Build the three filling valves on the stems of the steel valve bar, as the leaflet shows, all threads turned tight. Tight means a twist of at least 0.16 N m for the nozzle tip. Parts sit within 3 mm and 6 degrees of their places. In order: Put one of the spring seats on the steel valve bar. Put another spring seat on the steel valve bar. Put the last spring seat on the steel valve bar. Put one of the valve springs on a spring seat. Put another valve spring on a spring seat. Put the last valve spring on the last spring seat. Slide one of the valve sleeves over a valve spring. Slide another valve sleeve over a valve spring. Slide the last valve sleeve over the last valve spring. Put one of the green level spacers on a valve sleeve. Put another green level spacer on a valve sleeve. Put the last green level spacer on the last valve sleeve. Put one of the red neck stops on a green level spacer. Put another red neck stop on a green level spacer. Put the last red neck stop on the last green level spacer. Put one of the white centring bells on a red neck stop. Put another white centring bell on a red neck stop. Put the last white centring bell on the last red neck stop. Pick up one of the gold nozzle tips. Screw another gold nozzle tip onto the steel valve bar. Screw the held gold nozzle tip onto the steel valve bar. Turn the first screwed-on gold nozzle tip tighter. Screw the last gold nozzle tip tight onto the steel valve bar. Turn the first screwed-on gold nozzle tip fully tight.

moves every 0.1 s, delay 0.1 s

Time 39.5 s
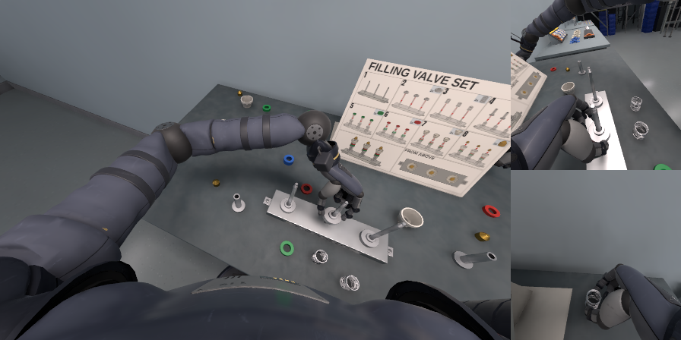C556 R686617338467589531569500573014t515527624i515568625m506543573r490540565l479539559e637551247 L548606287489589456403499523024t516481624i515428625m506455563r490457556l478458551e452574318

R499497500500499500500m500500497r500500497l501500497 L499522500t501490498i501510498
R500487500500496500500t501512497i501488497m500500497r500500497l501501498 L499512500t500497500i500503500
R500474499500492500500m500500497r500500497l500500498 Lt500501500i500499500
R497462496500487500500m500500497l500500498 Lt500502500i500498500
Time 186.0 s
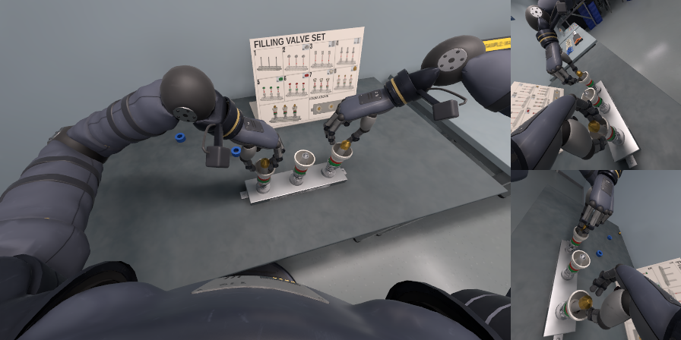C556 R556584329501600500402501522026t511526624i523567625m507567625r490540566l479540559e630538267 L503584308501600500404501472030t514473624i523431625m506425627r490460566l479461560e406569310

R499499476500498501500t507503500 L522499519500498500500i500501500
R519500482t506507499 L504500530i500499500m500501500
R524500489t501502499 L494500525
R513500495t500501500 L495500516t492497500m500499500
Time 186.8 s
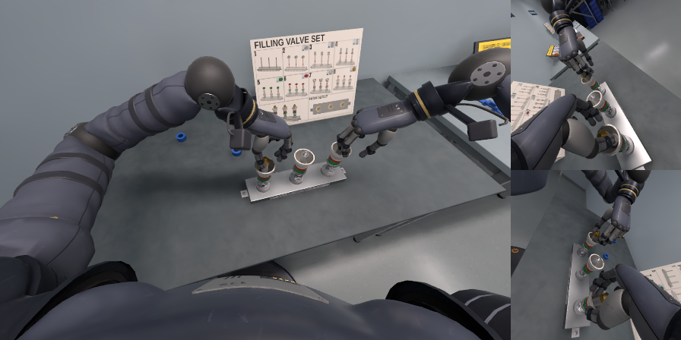C556 R562583320500600501402500520026t515527624i523567625m506567625r490540566l479540559e635542258 L509584316501600499404500471030t530478625i524433625m506433625r490460566l479461560e413570314

Lt479493499
R500502505 Lt477492498
Lt476491498
Lt474490497
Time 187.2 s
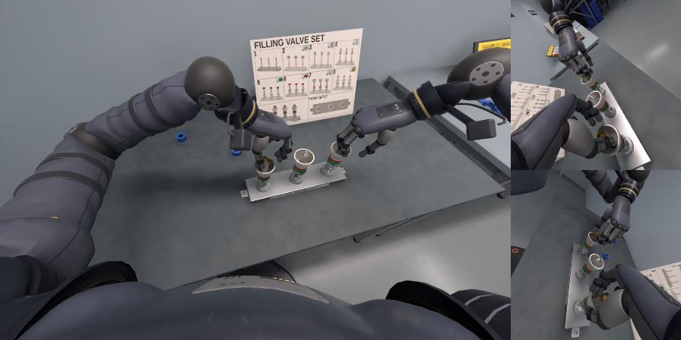C556 R562583321500600501402500520026t515527624i523567625m506567625r490540566l479540559e635542258 L509584316501600499404500471030t528478625i524433625m506433625r490460566l479461560e413570315

Lt473489496
Lt473489496
Lt474488496
R500502505 L498501512501500500500t473486495
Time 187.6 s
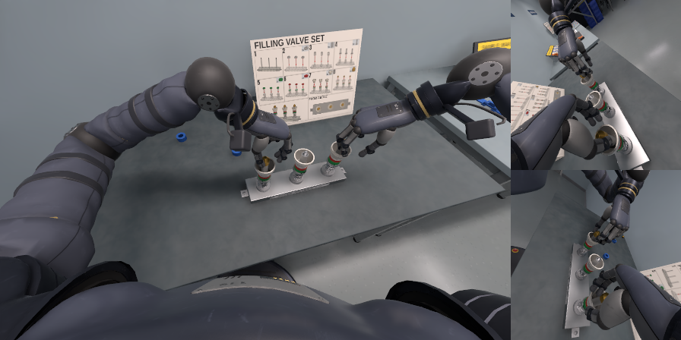C556 R562583321500600501402500520026t515527624i523567625m506567625r490540566l479540559e635542259 L509584316500600499404500471031t524479625i524433625m506433625r490460566l479461560e413570315

R500502516 L491501517t475484494
R501502528499499500500 L482500519500500500500t483482493
R506500535e491494523 L480501503500500500500t509502501
R510501536501500499500e491494521 L485501486500499500500t516508504
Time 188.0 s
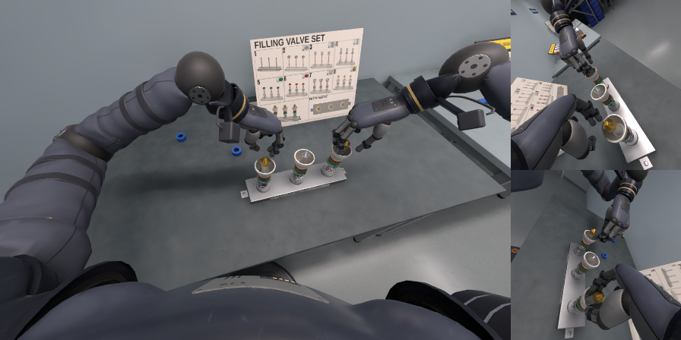C556 R562584329500600499402500518030t515527624i525573626m507572626r490540566l479540559e633540264 L502584320500600500405500470017t499465620i524433625m506433625r490460566l479461560e407570311

R497501524501499499500i499494500m499494499e492495518 L497500475t513508504
R476501507i499494499m500499500e490495520 L508500469t508505502i500502500
R476499490501499500500i500499500 L517500464499501500500i502505500
R491497476 L519499471500500500500i502510499
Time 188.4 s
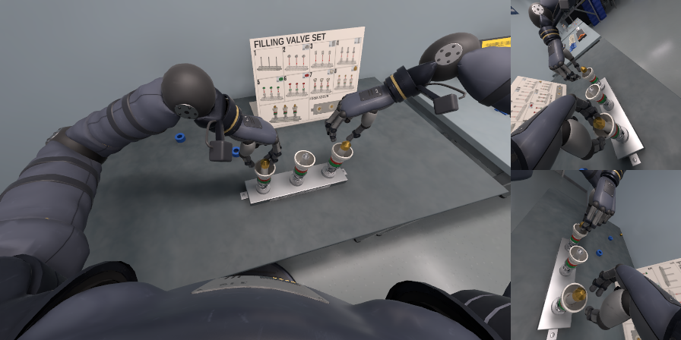C556 R556585332501600499401501517025t515527624i524567625m506567625r490540566l479540559e629538269 L503584311500600501406500466028t514473624i524429626m504431626r490460566l479461560e408569309

R497497471501499500500 L522499484i500507499m502501500
R495499472 L518499513500500500500i500501499m501503499
R505500478499499501500t509505500 L506500527500499500500i500498500
R522499485500499500500t507507500 L493500528500499500500
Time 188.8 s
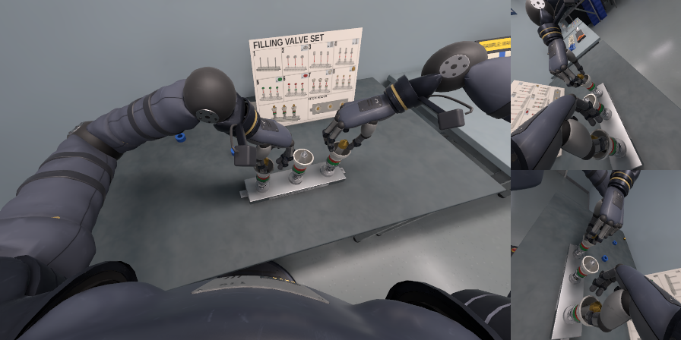C556 R554584324500600500401500515029t513523624i524567625m506567625r490540566l479540559e630539267 L510584312500600499406500467025t516474624i524435625m506433625r490460566l479461560e413570314

R521499501500499500500t502502500 L482500525501498500500t495499500
R509501522499498500500t499500500 L475500522
R504502536e490493524 L475501512t483500500
R506503543500500499500 L483503493499499500500t490498499
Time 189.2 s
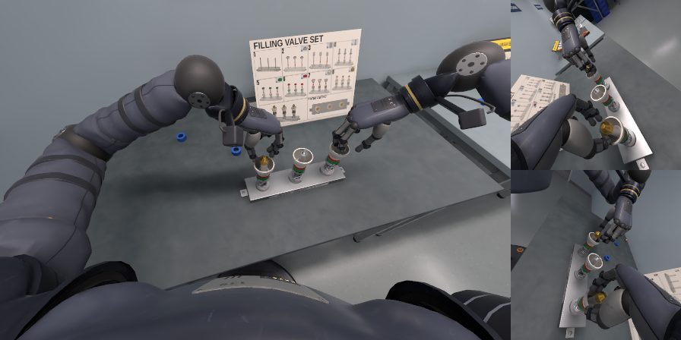C555 R561584327500600500401500512029t516527624i524567625m508575627r490540566l479540559e633541265 L503584320500600500407500465027t518475625i524433625m507433625r490460566l479461560e408570314

R496502527m499492498 L498502477t498499500
R478501504i499495499m500498499 L510499468t501500500
R478498486501499500500i500499500 L518499465499501500500i501504499
R491497475m500501500 L522499470499501500500i502509499
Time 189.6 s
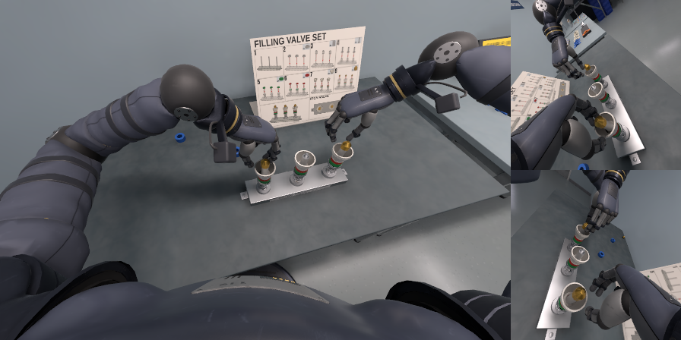C556 R556585332500600499401500512025t515526624i524567625m506566625r490540566l479540559e628539270 L504584310501600500408501462029t515474624i523430626m505429626r490460566l479461560e408569310

R497497472501499500500 L520499489i500505499m501504499
R495500474 L516500516500499500500i501500500
R506500480499499500500t509506500 L505501527
R523499486500499500500t506508499e510503475 L492500527500499500500
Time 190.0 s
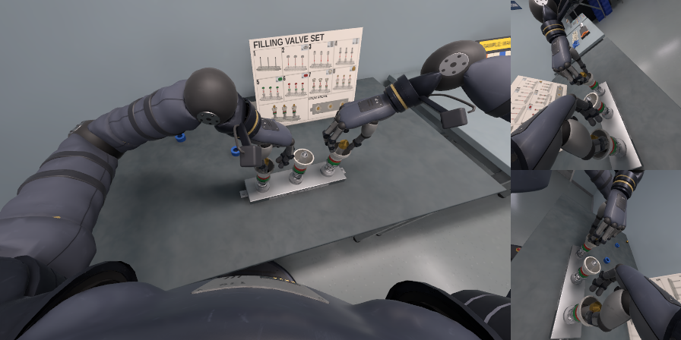C556 R555584324500600500401500510029t513523625i524567626m506567625r490540566l479540559e630540267 L510584312500600499408500462026t516475624i524434625m506433625r490460566l479461560e414569314

R521499502500498500500t501502500e504501490 L481500523t495498500i500499500
R508501522e495498513 L474500521501498500500t490499500
R502503536499499500500e490497524 L474501511t485499500
R504503543500500500500m498495499e489496524 L483503492t491497499
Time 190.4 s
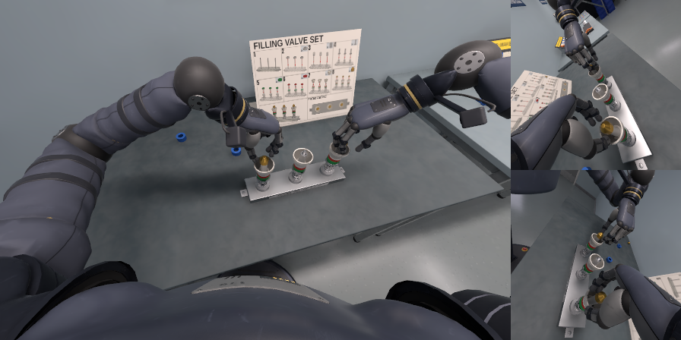C555 R561584327500600500400500508029t516527624i524567626m509575627r490540566l479540559e632541265 L502584320500600500409500459027t519475625i524433625m506433625r490460566l479461560e408570313

R495503525m498491498 L500502477500499500500t497499500
R477501501500499500500i498495499m500498500 L512499469
R475498480i499499500 L520499466i501504500
R487497467 L522499473500501501500i502509499
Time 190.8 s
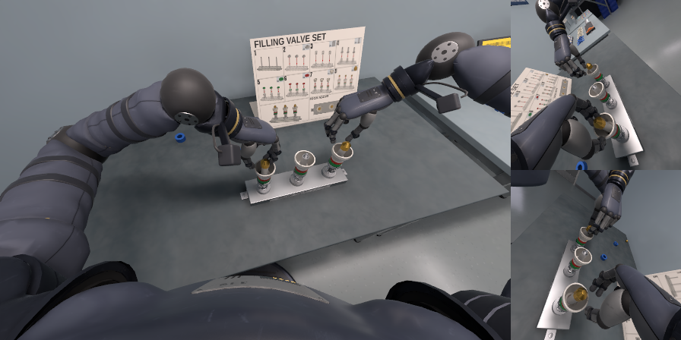C556 R556585332500600499400500506025t515527625i523567625m506566625r490540566l479540559e628539271 L502584311501600500410501457029t514473624i523428626m505430626r490460566l479461560e406569309

R503498466501499500500m500501500 L520499492500500501500
R513499469 L514499516500499500500t501500500i500501500
R517499488500499500500t510508499 L503500526i500499500
R518500509t502502500 L491501527500499499500
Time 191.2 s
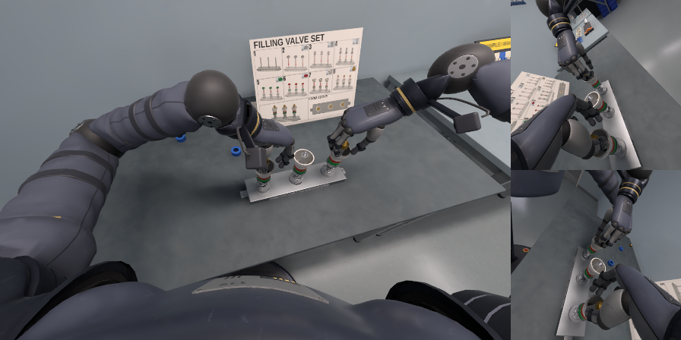C556 R559584322500600501400500505026t516526624i523567626m506567625r490540566l479540559e632541263 L510584313500600499410500457027t519475625i524434625m506433625r490460566l479461560e414569315

R512501524499499500500e494496513 L480501524
R505501533t498499500 L473501521501498500500t492499500
R497502537500499499500m498491499 L476501509t486499500
R490503532t499500500m498489498 L488502489t494498499
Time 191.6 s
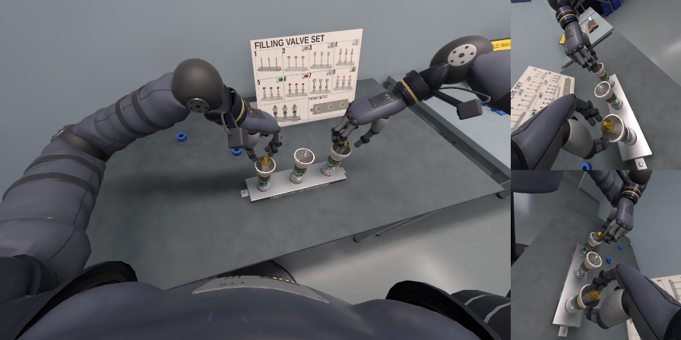C556 R562584330500600499400500503031t515526625i526574627m507572626r490540566l479540559e631540268 L502584320501600500411501455027t518475625i524433625m506433625r490460566l479461560e409569313

R485503510i499493498m500497499 L505500483500500501500t497499500
R482500487501500500500i500499500m500501500 L516498485t499498500m500501500e515496509
R486498474501499500500 L515499487t501496499i501502499m500502499e514496508
R495498470i500501500 L507499492500500500500t501489497i500507498m500505498r500500497l500500498
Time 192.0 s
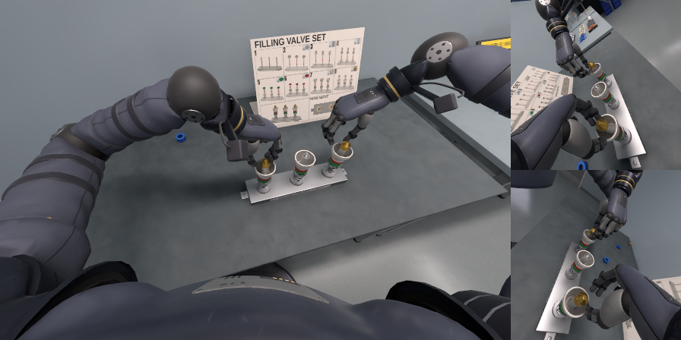C556 R555585331501600500400501502026t511526624i524567626m506567625r490540566l479540559e628539272 L504584313500600500411500455024t515472624i524432625m506434625r490460566l479461560e409568312

R506500472500499500500 Lt502480494i499510498m500509497l501500497
R514500472499498500500 L499500500t503474489i498513496m500513495r500500497
R517499485t516507500 Lt502474489r500500497l501499497
R519499508t505503500 Li498512496m499513495r500500497
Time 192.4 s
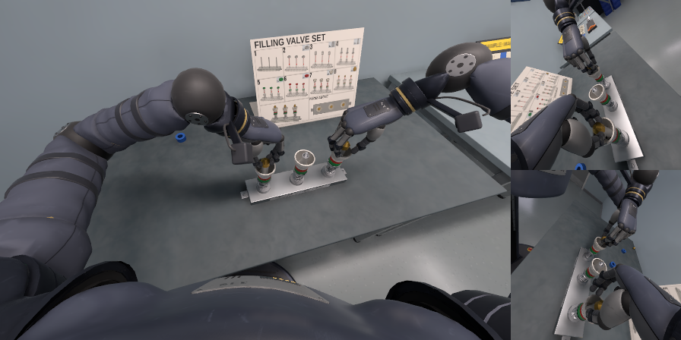C556 R559585321501600501400501499027t514525625i524567625m506567625r490540566l479540559e632540265 L505584313500600500411500455014t516465622i523437624m506436624r490460563l479461557e410568312

R513500525499499500500t501500500e494495513 Li498513496m499514494r500500497l500500498
R505500531t498499500 L500500500r500500497l500500498
R503501527m498490497 Ll500500498
R503501516502501500500m499488497 Lt502477490r500499497l500499498
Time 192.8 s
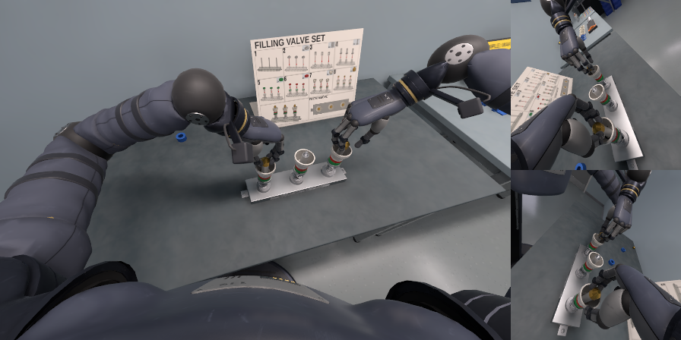C556 R562584330500600499400500497032t516526625i527575626m507572627r490540566l479540559e631540269 L505584314501600500411501454013t516464622i523437625m506436624r490460559l479460554e410569313

R503501507i496489499m500497499
Ri497487498m500501500
R502500502i497485498 Lr500499499l500499499
R496500508i498484497 L501500500500506500500
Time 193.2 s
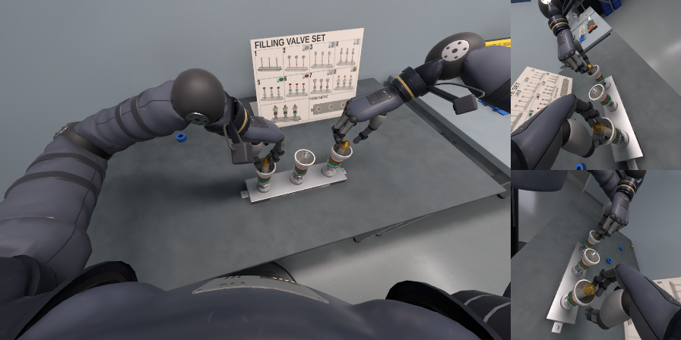C556 R562584332500600500400500498030t515526624i524576627m506567625r490540566l479540559e630540270 L505584313501600500411501455013t516465622i523437625m506436624r490459557l478459552e410568312

R488500516500500499500i498483497 L501501500500513500500
R483501506i499488497 L500501500500517500500r499499499
R480500488500499500500i500502500 L500501500500518500500
R487499475i501507502 L500501500500518500500
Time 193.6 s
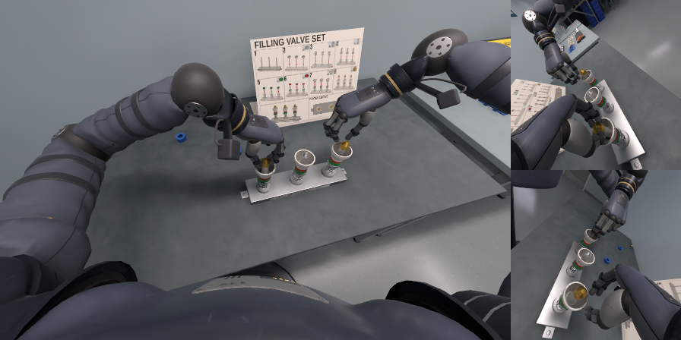C556 R557585334501600500400501497022t515526624i522559623m506567625r490540566l479540559e627539275 L505584313501600500404501472013t518465623i523437625m506438624r490458556l478459551e408569311

R497499472501498500500i501508502 L500501499500518500500t497475489m500511495r500499500
R508500472t504501500 L500501499500518500500
R516500472t512503501e512502474 L500501498500518500500
R518499486499499501500t515507500e508500482 L500501498500518500500t492476489i499514495m500509496
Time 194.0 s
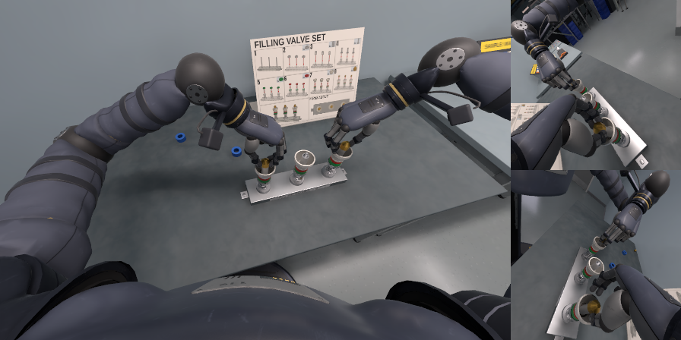C556 R557585323501600501400501495030t509522624i523567625m506567625r490540566l479540559e630540268 L505584313501600500400501498012t522465623i523436625m505440623r490457556l478458551e408570311

R518499509t504503500 L500502498500518500500
R511500525499499500500t500501500 L500502499500518500500
R503500532t498499500 L500502499499519501500t490477490
R495501533501500499500m498491498 L500502499499519501500
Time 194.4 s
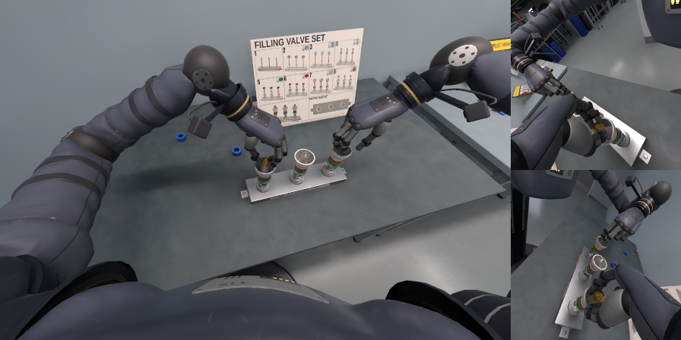C556 R562584329500600499400500492031t516527624i526572626m507575627r490540566l479540559e630540270 L505584315501600500404501527011t522464622i524437624m504439624r490457556l478458551e412571313

R488501529501500499500m498490498 L501502499499519501500
R483501508500499500500i498492499m499498500 L501503499499519501500t488478490
R481499486i500498499 L500502498500519500500
R488499474501499500500e506497489 L499502498500518501500
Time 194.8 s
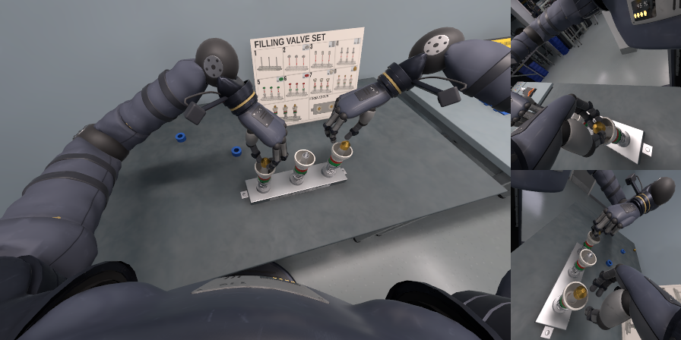C556 R556585334500600499400500492025t515526624i523567625m506566625r490540566l479540559e626539276 L505584314501600499413501549012t519465623i524436625m505440623r490457556l478458551e416571313

R497499473i500501500m501501500 L500502497500518501500
R500500480 L499502497500513501500
R500499487t512503501 L499502497t490477489m501507497
Rt515505501
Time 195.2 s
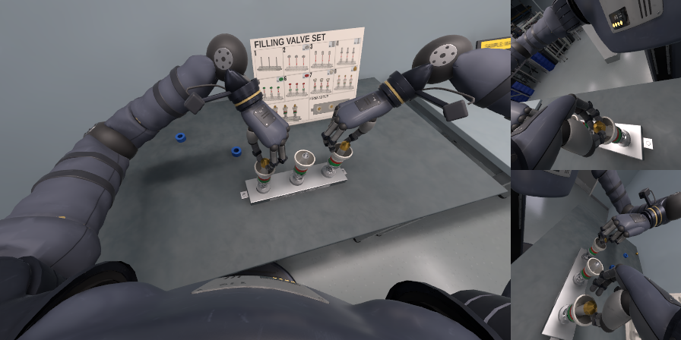C556 R555585326500600501400500491032t503520624i523567625m507567625r490540566l479540559e629539270 L505584314501600499424501565012t519465623i524436625m504441623r490457556l478458551e420571315

Rt517509500
R498500494t519511500 Lt491480492i498513496m501506498
R505500488499500500500t521513499 L499502496500498501500t495492497i499506498m501502499
R514499480499499500500t521515498 L500502495500494501500t500501500i500499500m500499500
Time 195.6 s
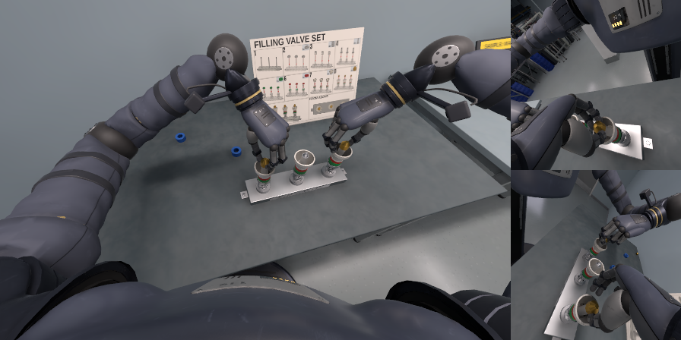C556 R555585325500600501400500490034t509519625i523567625m507567625r490540566l479540559e629539270 L505584314501600499424501564012t519465623i524436625m504441623r490457556l478458551e420571315

R519498491t509511498 L500502496500491501500t500502500i500498500m500498500
R518499509500499500500t494499500 L500501496500489501500t500502500i500497500m500496500
R504500519t490494501 L499501498500486500500
R490500519t491496501i500498500m499498499 L499501500500483500500i500501500
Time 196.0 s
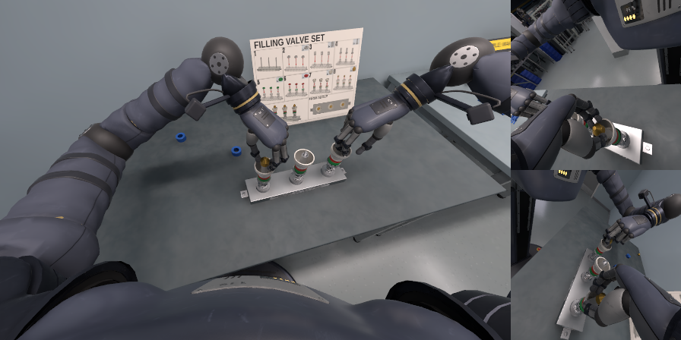C556 R562584324500600500401500489024t522531623i523567625m508572626r490540566l479540559e631540267 L505585314500600500415500552019t519470623i524433625m504438623r490457556l478458551e418571315

R490500514t496502500m498494498r500500499 L500500501499482500500
Rt499512498i500495499m499493498r500500497l500500498 L501500501499481500500
R500500500t501520494i499491498m500490497 L501499499500481500500
Rt502523491i498488496m500489496r500500497l501500497 L500499498500481500500
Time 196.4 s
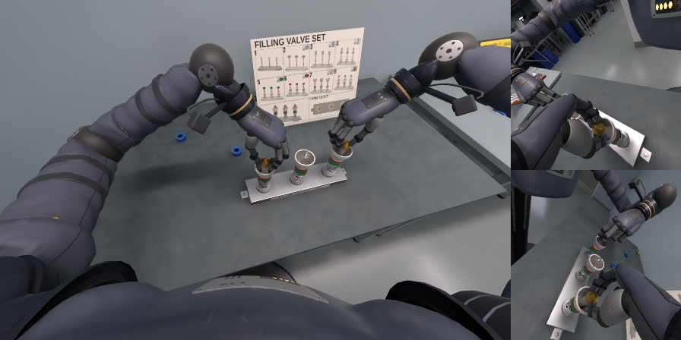C556 R559584328500600500401500489017t515533623i524566625m506565624r490540564l478540558e629540271 L505585314501600499404501526019t519469623i523435625m504437623r490457556l478458551e413571313

Rt502515494i498490497m500495498r500500497 L500499499500481500500t500499499
R499500500t503516495i499488497m500494499r500500497l501501498 L500499500500480500500t500498499e492494498
Rt504518494r500500497l500500498 L500499500500480500500
Ri498487496m499494498r500500497l500500498 L500499499500481500500
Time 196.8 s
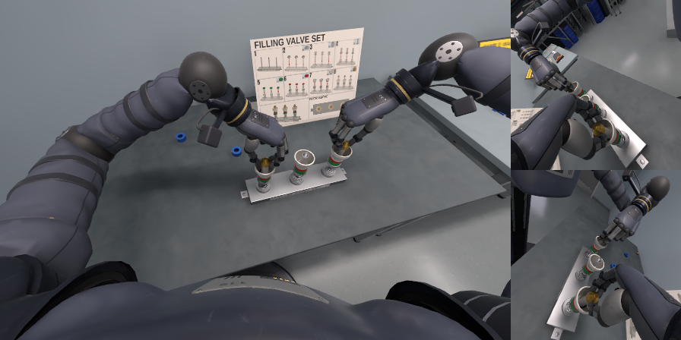C556 R559585329500600500401500489014t515534623i524565625m506561624r490540561l479540555e629540271 L505585314501600499400501497019t519470623i523435625m504437623r490457556l478458551e409570312

R500501499500506500500t503520493i498487496m499493497l500500498 L500499499500481500500
R500501499500513500500r500501497l500501498 L500499500500481501500t496504502i500500501m502497503r500502508l501502506
R500501499500516500500t504523491i497485495l500501498e506498487 L500499500500481501500t497497500i500501500m502499501r500503509l501502508
R500501499500517500500t506526489i497484495m500492497l500501498 L500499500500481500500t499484496i499508498m501506499r500501505l501501504
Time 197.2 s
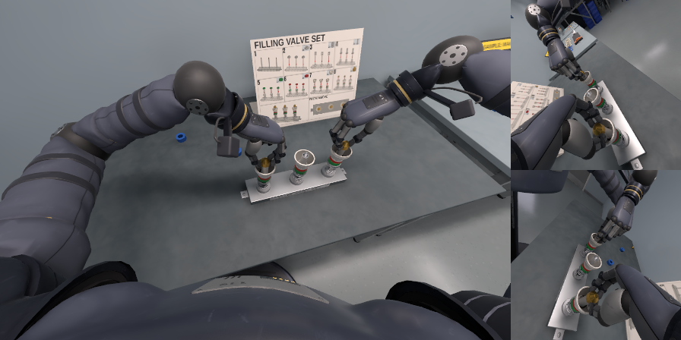C556 R559585328500600500400500504013t513535623i525564625m505560623r491541557l479541552e630540268 L505584314500600499406500465021t516471624i524435625m506435625r490459563l479460556e409568312

R500501500500518500500r499501499 L499500499500487500500t502470488i498515495m500514494r500499498l500499498
R500502500500518500500l500501499 Lr500500497l500500497
R500502500500517500500t509529487i496483494m500489495r499502499 L500500500t503474489i498514496m499514495r500500497l500500498
R500502500500517500500 Lt504474489m499514494r500500497l500499498
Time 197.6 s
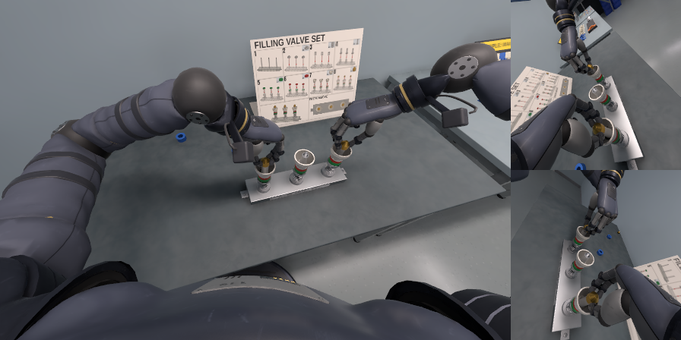C556 R559585328500600500405500530012t511535623i525563625m506561624r490542556l478542551e633540263 L505584313500600499411500455013t515466623i523438624m506437624r490459561l479460555e409567313

R500502501500518500500t511528487 L500501500l501499498
R500502500500518500500t512528487 Lr500499497l500499498
R500502500500518499500 L499501500500506500500
R500502499500518499500t514528488e502496492 L499501500500513500500
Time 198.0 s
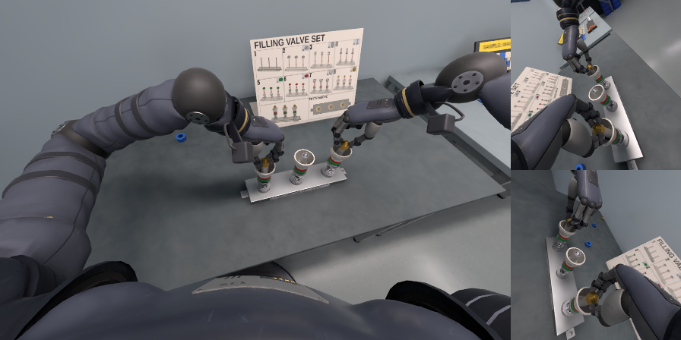C556 R559585328500600500414500551010t510536622i524562625m506561624r490543556l478542551e634540259 L505584313500600499410500456013t515466623i523439625m505437624r490458558l478459553e409567313

R499501499500518500500 L499501500500517500500r500499498l500499498
R499501499500517500500t515527488i496483493m500492496 L499501500500518500500
R499502499500517500500 L500502500500518500500
R499502499500518499500t517527488 L499502499500517500500
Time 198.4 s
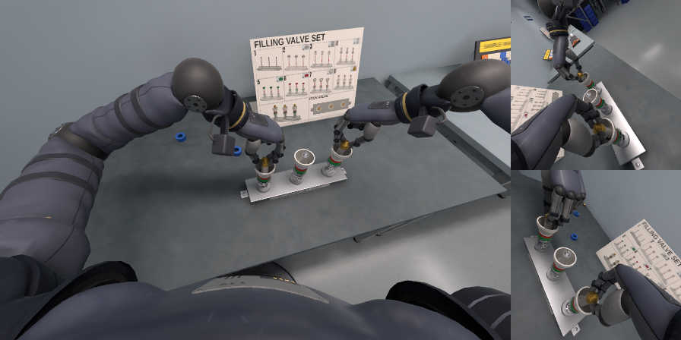C556 R559585328500600500433499574008t509537622i524563625m506559623r490543556l478542551e635538256 L505584314501600500402501482012t519466623i523438625m505439624r490457556l478458551e408568312

R499502499500518499500 L499502499500518500500t498474488m501511495
R499502499500518500500t518527487i497482493m499491496 L500502499500518500500
R499502499500512500500 L499502499500518500500
Rt520527487i496482493 L499502499500518500500t494475489i498514494
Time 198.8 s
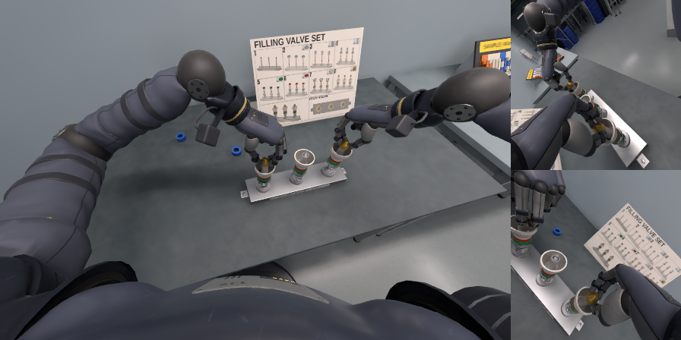C556 R559585328500600501451499587007t509538622i526562625m505557623r490543556l478542551e635538256 L505584314501600500400501508011t522465623i523437625m506439624r490457556l478458550e409569312

L499502498499519501500
R498502500499501499500 L499502498499519501500
L499502498500518500500t490476490m500509496
L498503498500519500500
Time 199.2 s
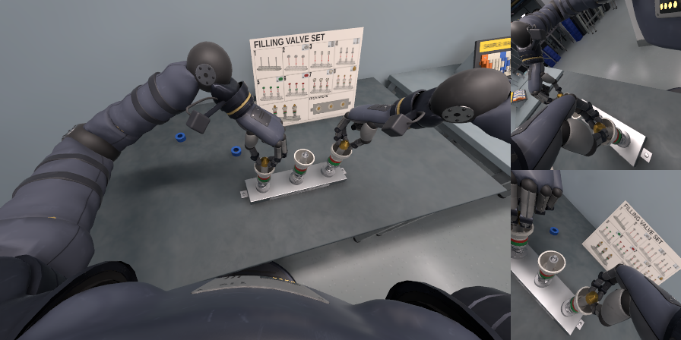C556 R559585328500600500452500588007t509538622i525562625m505557623r490543556l478542551e634538257 L505584314501600500406501533010t525464622i522437625m506441623r490457556l478458550e412570313

Rt521527487i496481493m500494497 L498503499500519501500t487476489i499516494
L499503499500519501500t485477489
L499503499499519501500
Ri495480492 L499503499499518501500t482478490i498515495
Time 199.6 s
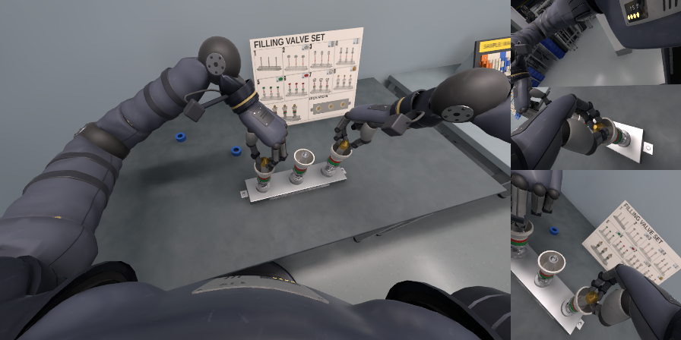C556 R559585328500600500452500588007t509538622i525562625m505557623r490543556l478542551e634538257 L505584314501600500418501557008t526463622i524438624m505441623r490457556l478458550e417570315

L498503498499513501500
L498503498
L498503498500503501500
hold
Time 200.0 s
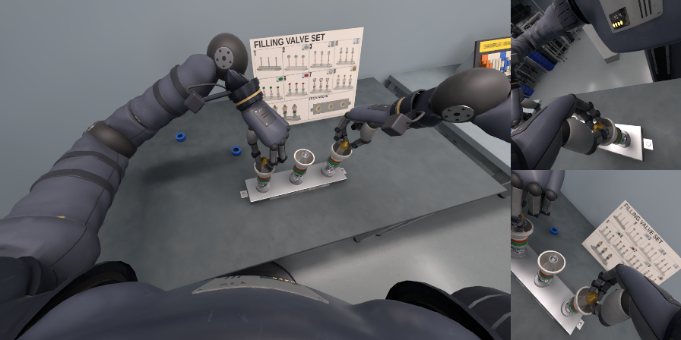C556 R559585328500600500452500588007t509537622i524563625m505557623r490543556l478542551e634538257 L505584314501600500424501564007t527462622i524438625m504441623r490457556l478458550e419570316

Rt517524490i496482493m500495498 Lt489481492i498512496
R498502500500497500500t508510497i498492498m500498499 L499502498t495493498i499505499m501503499
R497501502500493500500t500499500i500501500m500501500 Lt500501500i500499500m500499500e501497501
R497501502500490499500t500498500i500502500m500502500 L499502497t499502500i500498500m500497500
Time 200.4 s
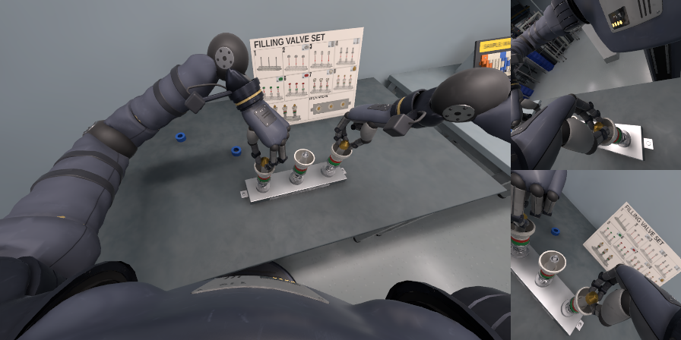C556 R559585328499600501448499585009t508536622i524563625m505557623r490543556l478542551e634538257 L505584314501600500424501565008t529463622i525438625m504442623r490457556l478458550e420570316

R498501501500488499500t501498500i500504500m500504500 Lt498503500i500497500m500496500
R499501500500485500500t502498500i500505500m500505500 L499501499t498503500i500495500m500495500
R499500500500483500500t505494500m500507501r500499504l501498502 Lt499503500i500498500
R500500500500482500500t507493501i500501500m501506502l500499503 Li500499500
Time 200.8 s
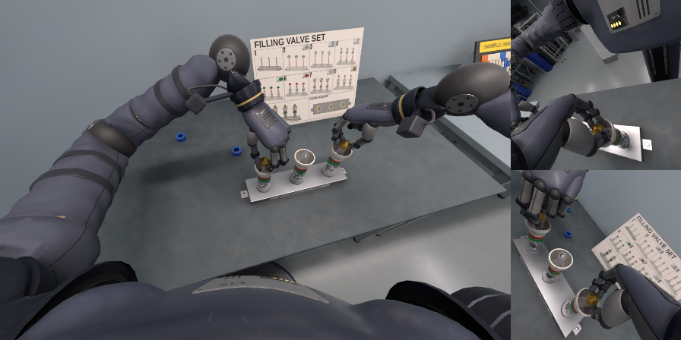C556 R559585328500600501431500572020t509531623i524568625m505563623r490543557l478542551e634539257 L505585314500600500425500566017t527467622i525434625m504436623r490457556l478458550e420570316

R500499500499481500500t508493501r500498507l501498505 Lt498503501m500500501r500501502l500501501
R500499500499481500500t504497501i499500500m501502501l500499503e498497506 Lt494505502i499499501m501498502r500503503l501503503
R500499500500481500500t501500501m501502501r500501503l501498503 Lt491505502m501497502r500502506l500501504
R500500500500481500500r500500502l501499503 L500491500500496500500t492504501i499499500m501497501r500501504l501502504
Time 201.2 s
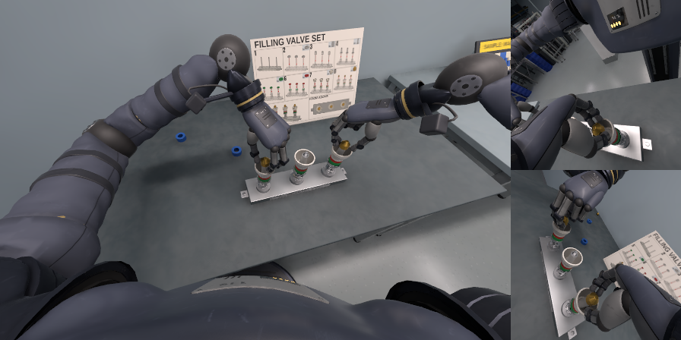C556 R559585328500600500415500553027t516525624i524568625m506566625r490541563l478540556e634539259 L505585314500600500425500566022t523471624i524433625m505435624r490460558l478460553e420570316

R500500500500481500500r500500502 L500480500500492500500t494504501i500498500m501497501r500500503l501501505
R500499500500480500500 L497471502500487500500t497505500i500496500m501496500r500499504
R500499500500480500500r500499501l500500501 L493467504500484500500t498504500l500500503
R499500500500481500500r500499501 L488472507500482500500r500500502
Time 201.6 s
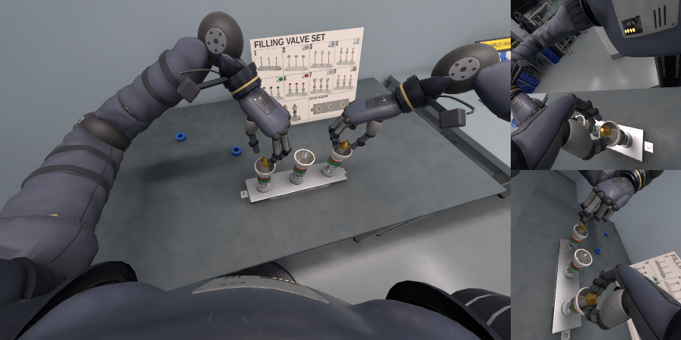C556 R559584328500600500402500522027t515526624i523568625m507568625r490541565l479539559e632539264 L504573315500600500414500551032t516477624i524430626m506430625r490459564l479461558e417564317

R499500500500481500500t500503500i500498500m500497500 L482481512500481500500r500500502l500500501
R500500500500481500500i500499500m500498500e493496514 L475493517499481500500
R500499500500481500500t500512497i500495499m499495498r500500498l500501499 L469503521499482500500
R500499500500487499500t499505500i500496500m500495500r500500501l500501501 L465510524500482500500
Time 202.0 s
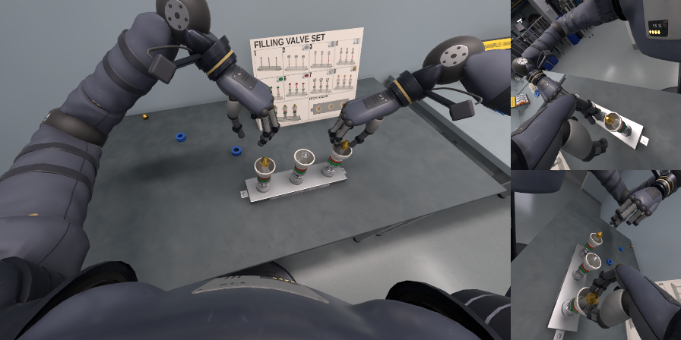C556 R559584328500600500400500497023t516528624i523567625m507566625r490540566l479539559e630539269 L495569320500600499404500528033t515477624i524429626m506429625r490459566l479461559e409561314

R501500500r500500501l500500501 L463512525500481500500
Rt500496501i500502501m500497501 L463514525500481500500
R501501499t501508498i499496499m500497499r500500499l500500499 L463514525501482500500e469501476
Rt502520493i499490497m499492496r500500497l501500497 L463514526500482501500
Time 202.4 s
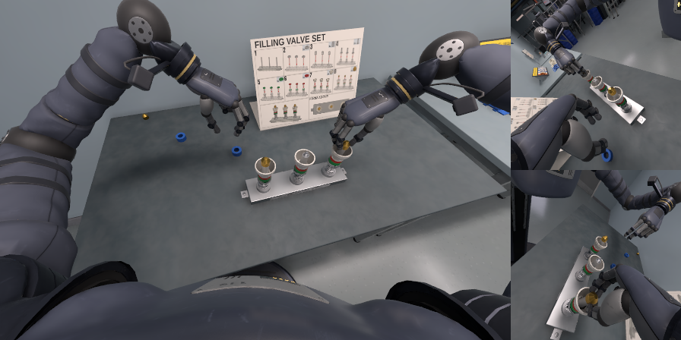C556 R559584328501600500401501489017t515531624i523565626m506562626r490540566l478539560e629538271 L478575333501600499400501497033t515477624i524429626m506429625r490459566l479461559e392563302

Rt503529488i498485495m499487493 L463515526500481501500
R501501500500506500500t503521492i499489496m499490495r500500497l501501497 L463514526500481500500
R500501499500513500500t503518493m500491496r500500497 L463514526501482500500
R500501499500517500500t503519493r500500497l501501498 L463514525501482501500
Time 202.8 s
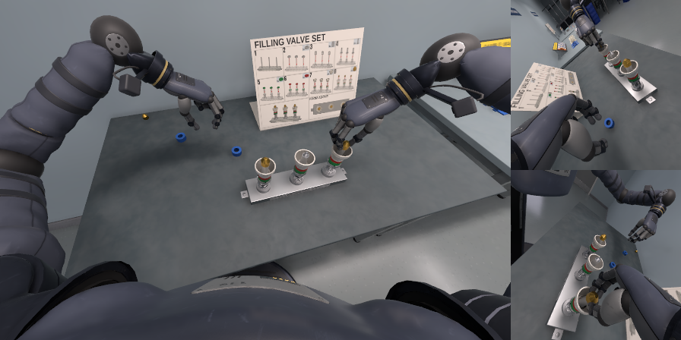C556 R559584328500600500400500495013t514534623i524564625m506561624r490540563l479540556e629538270 L463581343501600499404501472033t515477624i524429626m506429625r490459566l479461559e384564295

R501501499500518500500t504522491i498488496m500490495r500500497l500500498 L463514525500482501500
R501501499500518500500t506526489i497487496m500488494l500500498 L463514526500481500500
R500501499500517500500t508526488i497487495m499487494r500501497l500500498 L463514526500481500500
R500501499500517500500i497486495l500501498 L463514526500482500500
